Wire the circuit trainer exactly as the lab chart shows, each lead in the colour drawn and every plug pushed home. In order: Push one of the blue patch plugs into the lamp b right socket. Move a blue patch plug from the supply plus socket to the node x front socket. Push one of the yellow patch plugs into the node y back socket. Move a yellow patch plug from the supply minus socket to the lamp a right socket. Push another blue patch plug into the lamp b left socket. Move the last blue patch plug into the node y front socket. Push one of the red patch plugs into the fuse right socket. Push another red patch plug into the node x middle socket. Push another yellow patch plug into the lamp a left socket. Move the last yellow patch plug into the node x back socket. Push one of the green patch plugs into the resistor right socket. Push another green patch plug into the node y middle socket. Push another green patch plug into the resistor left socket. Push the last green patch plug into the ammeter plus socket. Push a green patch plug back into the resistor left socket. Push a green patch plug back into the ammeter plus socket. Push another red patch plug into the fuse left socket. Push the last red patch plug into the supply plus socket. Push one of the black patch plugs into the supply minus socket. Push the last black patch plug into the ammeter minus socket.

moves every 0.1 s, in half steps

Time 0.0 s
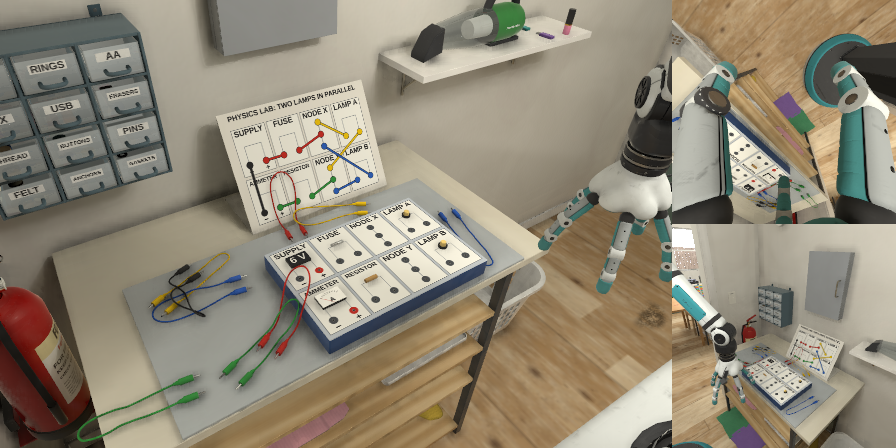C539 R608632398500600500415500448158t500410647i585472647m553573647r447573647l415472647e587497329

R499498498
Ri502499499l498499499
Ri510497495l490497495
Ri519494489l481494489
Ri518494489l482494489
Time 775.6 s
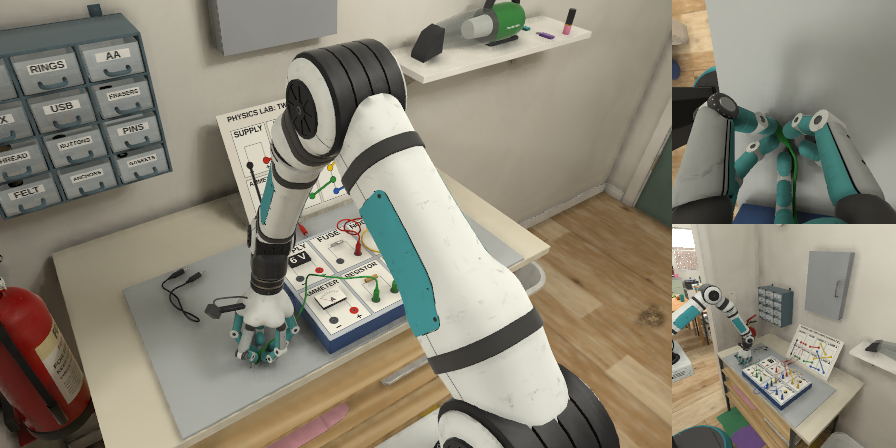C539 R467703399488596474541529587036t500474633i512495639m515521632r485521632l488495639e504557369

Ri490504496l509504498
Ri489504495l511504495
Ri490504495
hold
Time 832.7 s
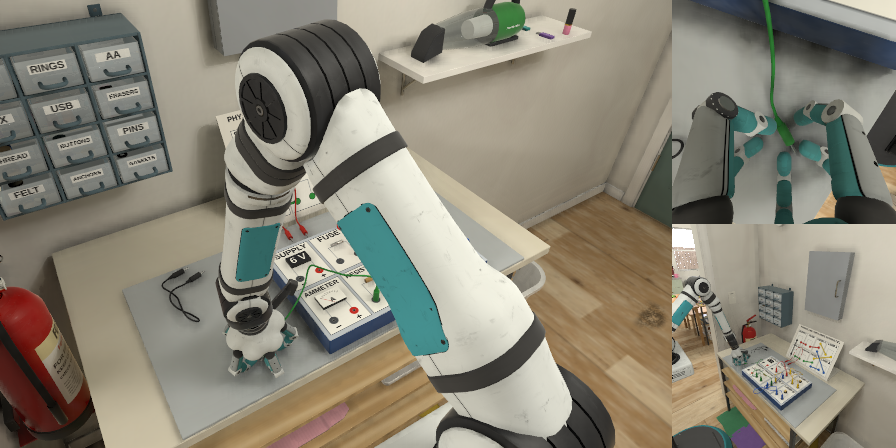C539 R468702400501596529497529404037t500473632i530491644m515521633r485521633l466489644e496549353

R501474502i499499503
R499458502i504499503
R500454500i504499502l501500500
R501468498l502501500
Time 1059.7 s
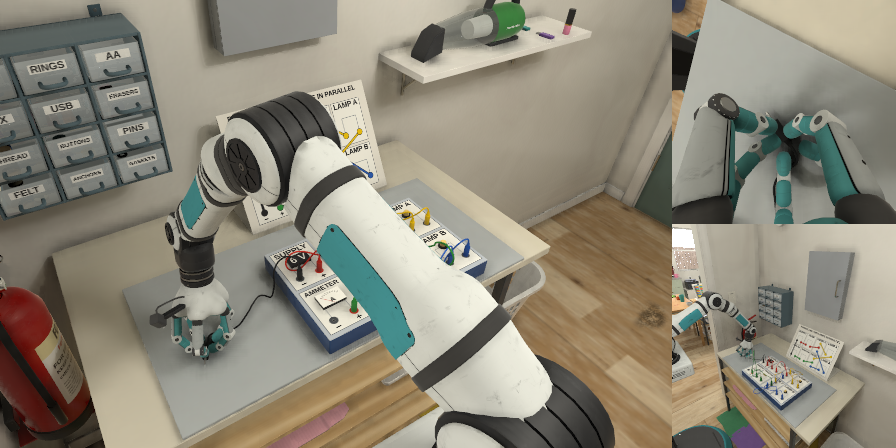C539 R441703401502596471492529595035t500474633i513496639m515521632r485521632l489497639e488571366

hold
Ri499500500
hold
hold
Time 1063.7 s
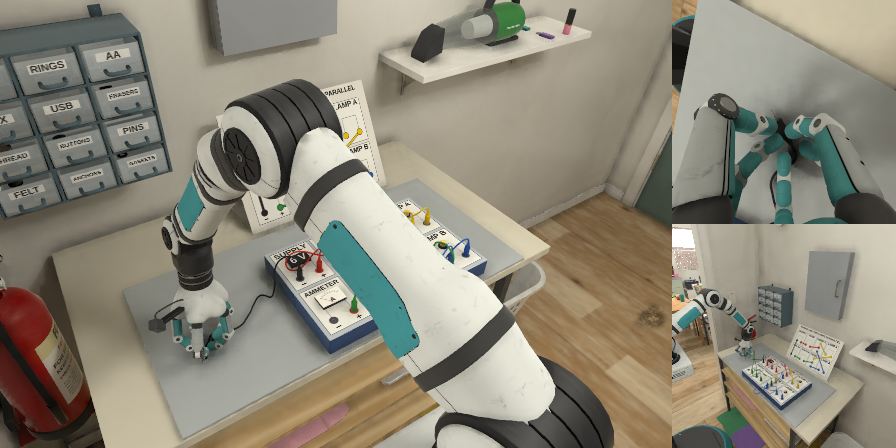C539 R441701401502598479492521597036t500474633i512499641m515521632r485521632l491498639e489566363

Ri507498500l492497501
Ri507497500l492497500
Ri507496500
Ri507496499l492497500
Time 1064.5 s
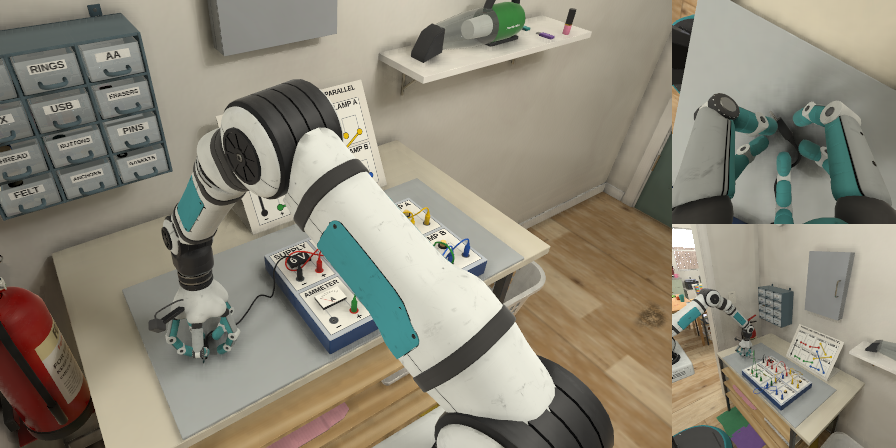C539 R441702401502598479492521598036t500474633i531491645m515521632r485521632l471491644e489566363

Rl496498502
hold
Ri501499502
Ri502499502l499499501
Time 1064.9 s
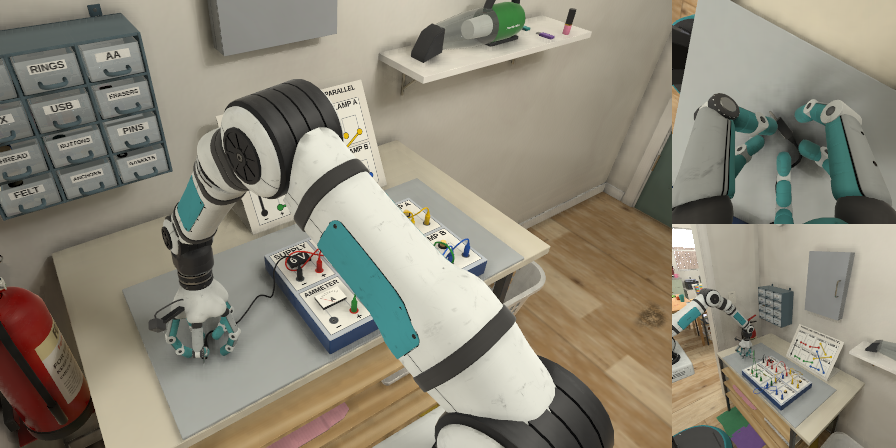C539 R441701401502598479492521598036t500474633i532490646m515521632r485521632l468489646e489566363

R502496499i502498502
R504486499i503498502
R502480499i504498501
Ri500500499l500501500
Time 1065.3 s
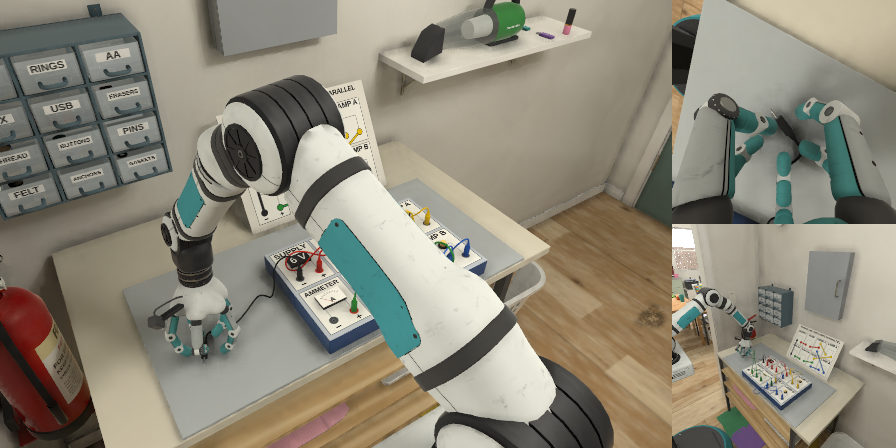C539 R441699401502598480492520598036t500474633i535488648m515521632r485521632l467489647e489564363

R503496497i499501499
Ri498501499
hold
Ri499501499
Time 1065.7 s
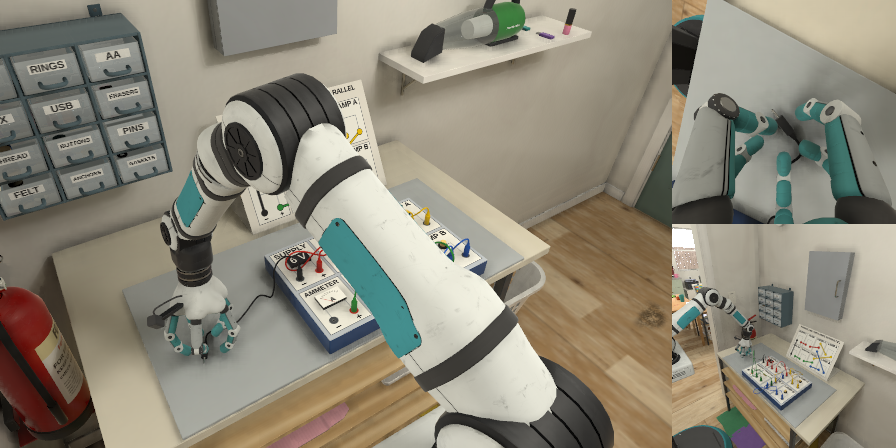C539 R441699401502598479492521598036t500474633i534489647m515521632r485521632l466489647e489564363

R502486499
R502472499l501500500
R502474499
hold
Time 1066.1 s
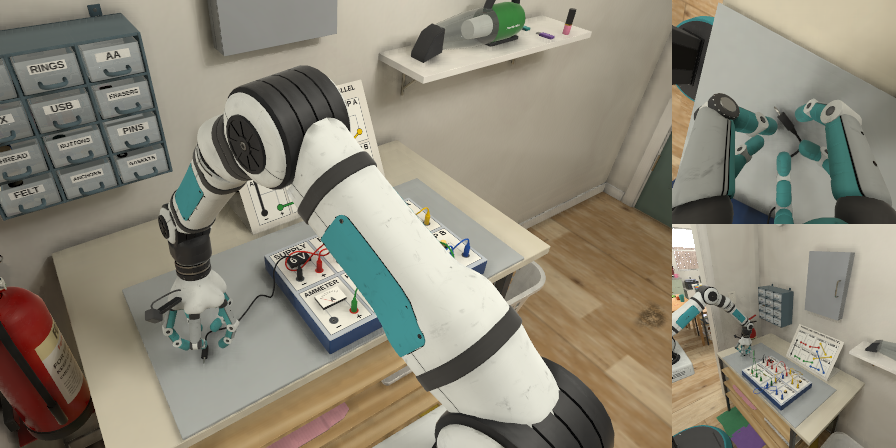C539 R441695401502598480492521598036t500474633i533489646m515521632r485521632l467490647e490562362

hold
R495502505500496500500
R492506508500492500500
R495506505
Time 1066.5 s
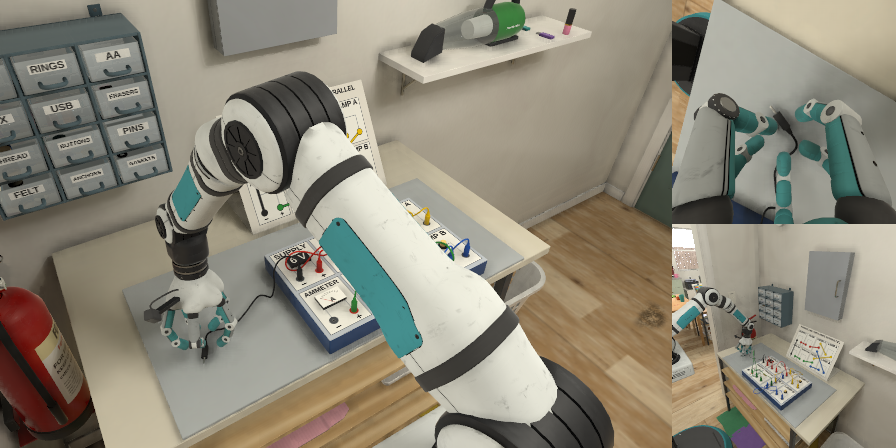C539 R439696402503598479488521597036t500474633i533489646m515521632r485521632l467490647e490564362

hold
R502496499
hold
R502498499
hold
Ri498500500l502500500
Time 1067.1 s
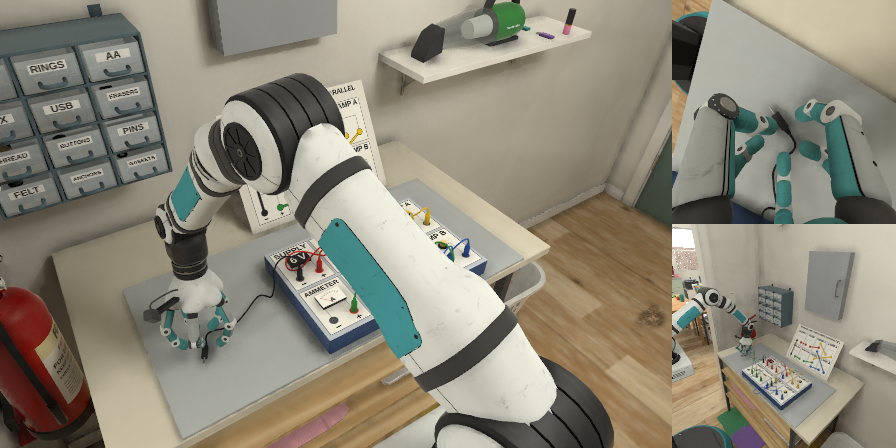C539 R439696402503598480488521597036t500474633i533489646m515521632r485521632l467490647e489564362

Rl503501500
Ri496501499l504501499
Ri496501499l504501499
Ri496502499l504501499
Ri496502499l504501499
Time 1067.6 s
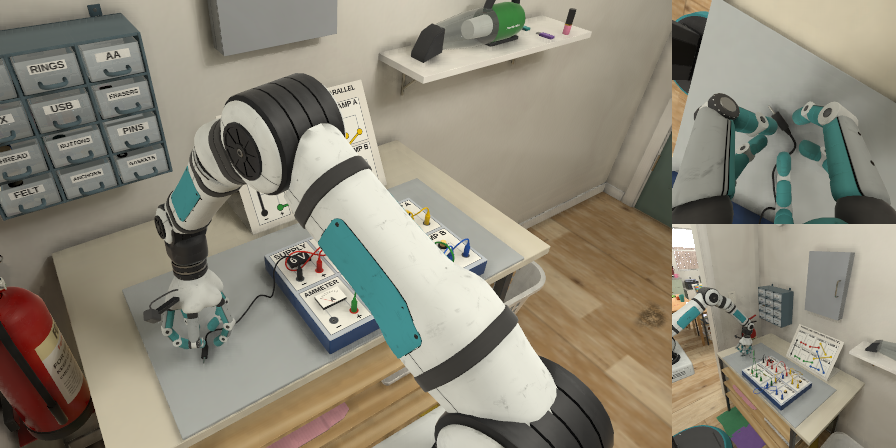C539 R439696402503598480488521597036t500474633i528491645m515521632r485521632l472491646e489564362

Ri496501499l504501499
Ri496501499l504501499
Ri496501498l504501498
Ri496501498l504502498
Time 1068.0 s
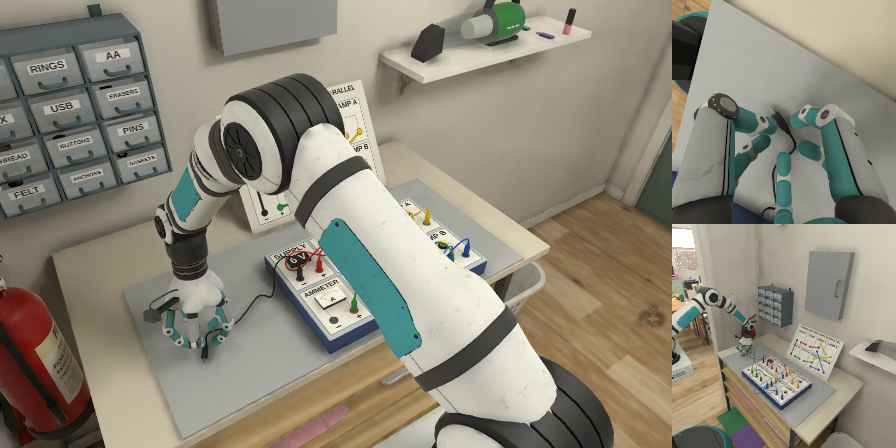C539 R439696402503598480488521597036t500474633i524492644m515521632r485521632l477492644e489564362

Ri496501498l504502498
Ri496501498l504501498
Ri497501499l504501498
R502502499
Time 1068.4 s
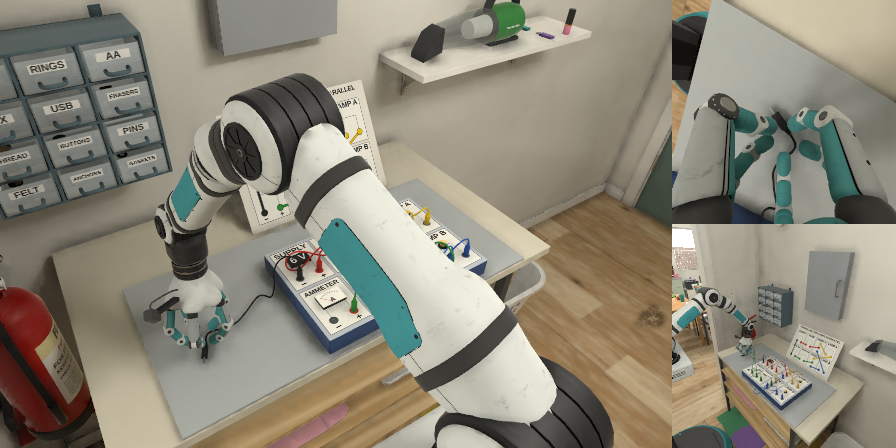C539 R439696402503598480488521597036t500474633i520493642m515521632r485521632l481494642e489564362

R502512499i498501499l503501499
R502520499i498501499l502501499
R504520499i498501499l502501499
R502516499l502501499
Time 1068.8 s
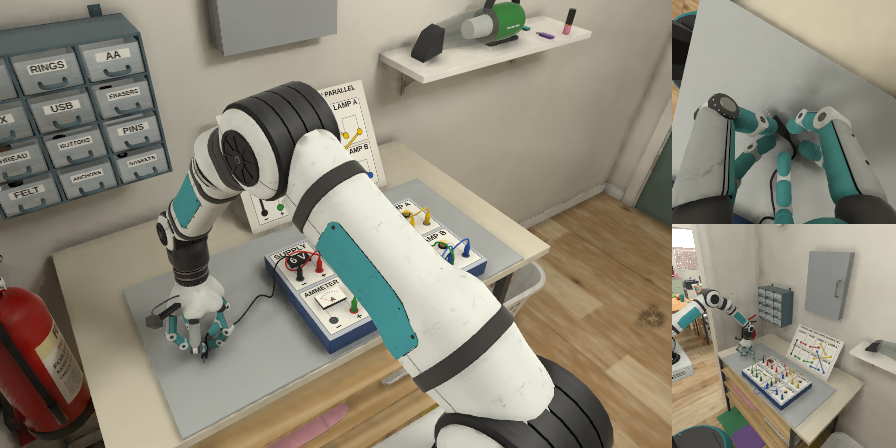C539 R439700402503598479488521597036t500474633i518494641m515521632r485521632l483495641e488567363

R502510499i498501499l502501499
R502506499l502501499
Rl502501499
Ri498501500l502501499
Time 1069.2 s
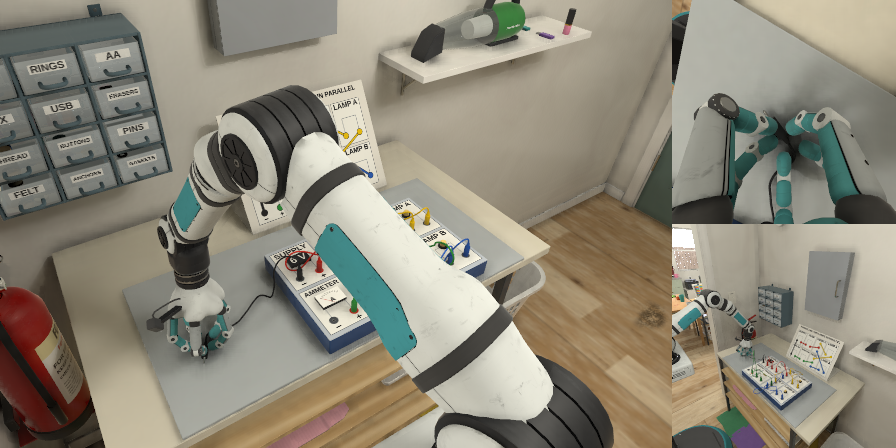C539 R439702402503598479488521597036t500474633i517495641m515521632r485521632l485495640e488568364

R502500499
Rl502500499
Ri498501499l502500499
Ri497501499
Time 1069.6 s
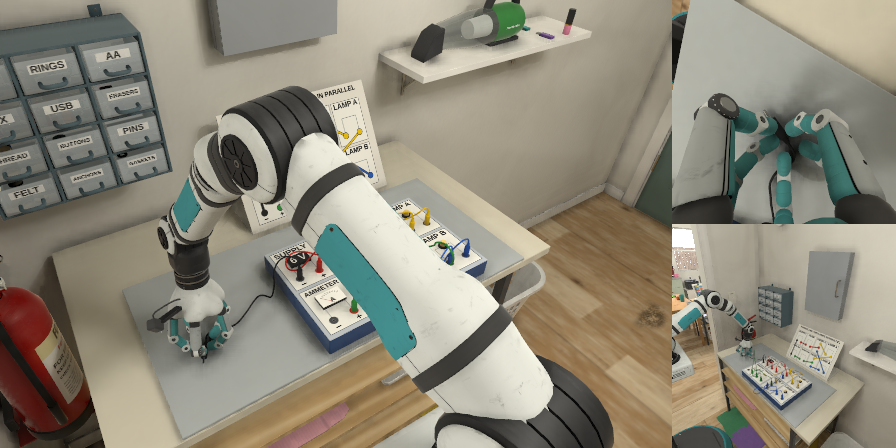C539 R439702402503598480488521597036t500474633i515496640m515521632r485521632l487496639e488568364

R502500499
Ri498500499
Ri497500499l501501500
hold
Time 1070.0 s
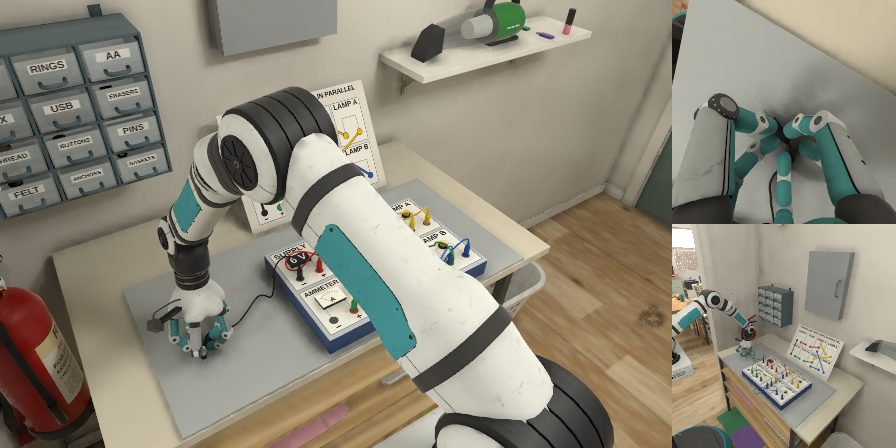C539 R439703402503598480488521597036t500474633i512496640m515521632r485521632l487496639e488568364

Ri498501499
Ri497501498
hold
hold
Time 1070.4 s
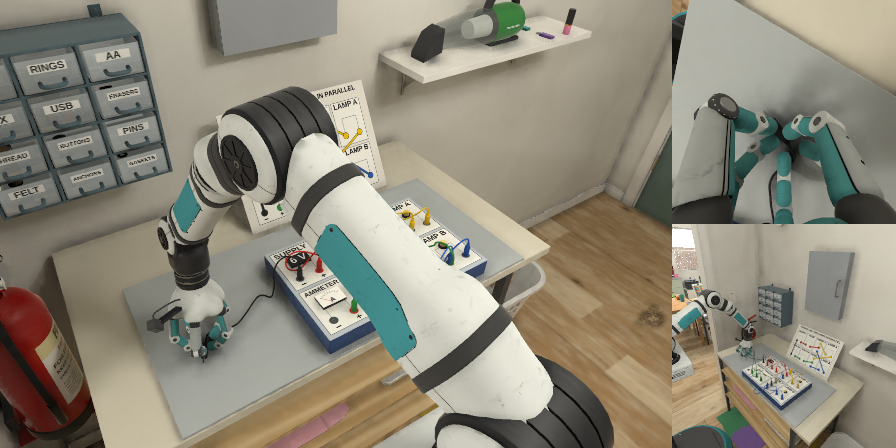C539 R439702402503598480488521597036t500474633i511496639m515521632r485521632l487496640e488568364

R504502499i499501499l502500499
R504504499
R502504499
R502504499i499500500
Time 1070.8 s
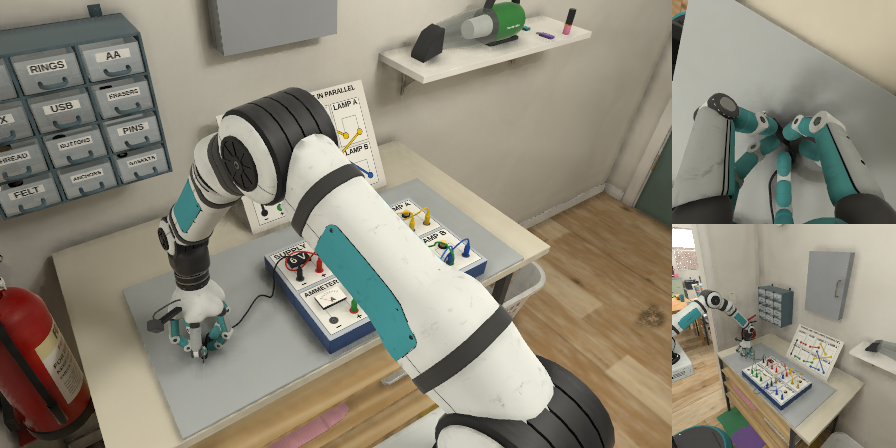C539 R439703402503598479488521597036t500474632i511497638m515521632r485521632l487496639e488569364

hold
hold
Ri490503496l509503498
Ri489504494l510503496
hold
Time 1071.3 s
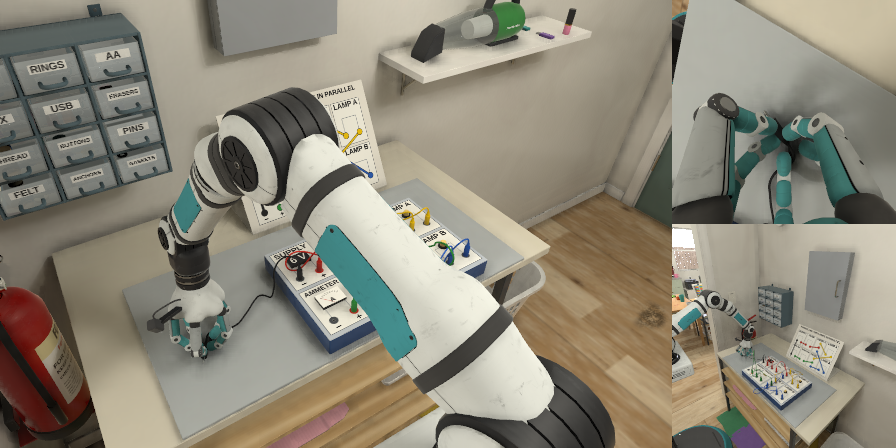C539 R439703402503598479488521597036t500474632i510498639m515521632r485521632l488497640e488569364

hold
R502506499i490502494
hold
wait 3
R502492499
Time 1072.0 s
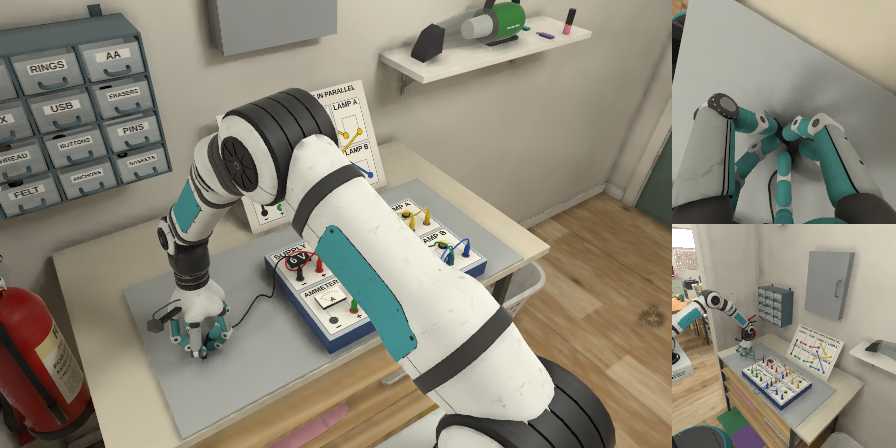C539 R439703402503598479488521597036t500474632i510498639m515521632r485521632l488497640e488569364

R502478499498500501500
R504462499494500500500
R504452499489500499500
R502454501489500499500l510500495
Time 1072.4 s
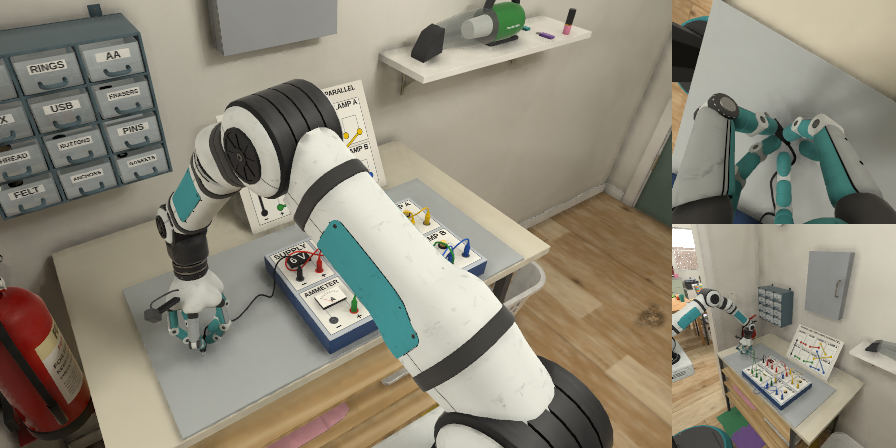C539 R439696402503597475489525596036t500474632i510499639m515521632r485521632l488498641e489566364

R502464501489500499500
R502480499
hold
hold
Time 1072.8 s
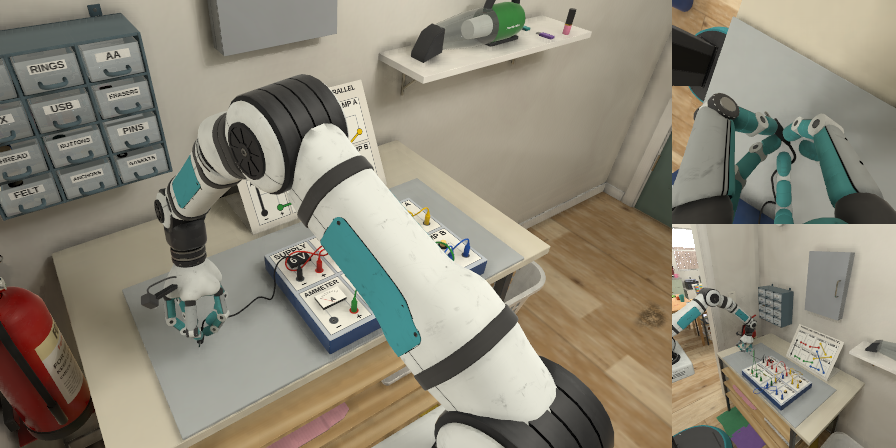C539 R439691402504596471489529595036t500474632i510499640m515521633r485521633l488498641e490565364

hold
Rm499499503r501499503
hold
Rm500499504r501500504
Rm501501504r499501504
Rm502502504r498502504
Rm502503504r498503504
hold
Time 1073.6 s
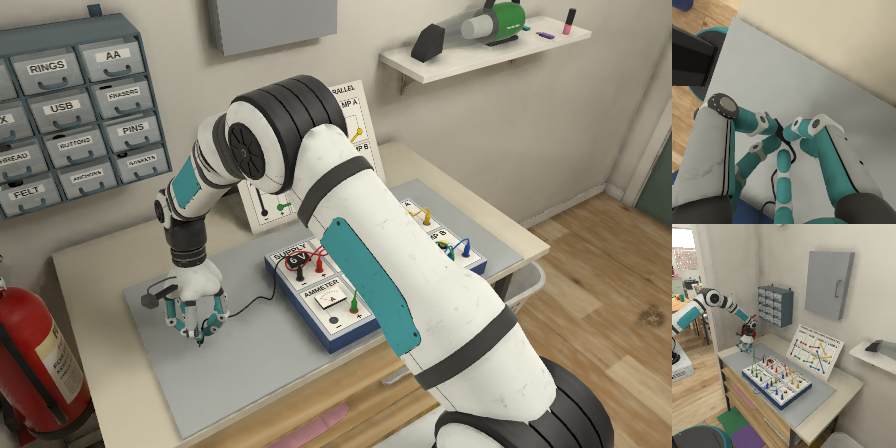C539 R439691402504596471489529595040t500474632i510499640m517523640r483524640l488498641e490565364

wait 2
Rm503504504r497503504
hold
Rm503504504r497504504
Rm502503503r497504503
Rr498503502
